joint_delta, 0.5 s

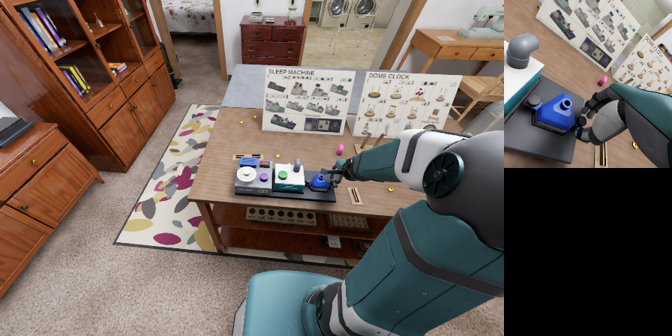R joints 13 6 135 4 2, 488 -79 61, -2 2 -100, 97 -24 -3, 28, tips 15 25 124, 23 68 125, 7 69 125. Torso joints 485. Base. Head 7 50. Camera 17 182 653, 64 8 -76, 12 -99 0

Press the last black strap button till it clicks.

R500479492530500499t500500500i500500500m500500500 B500500500 E501500
